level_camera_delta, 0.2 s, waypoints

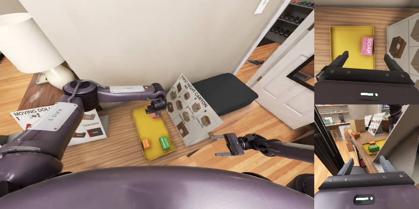R 326 620 157, -98 21 -3, -3 0 100, 80. L -14 628 399, -10 91 39, 96 -1 27, 110. Base. Head 0 54. Camera 750, 0 81 58, 100 0 0

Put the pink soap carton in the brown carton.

R499499500500500500500 L500520510500503501500 B500500500 E499500
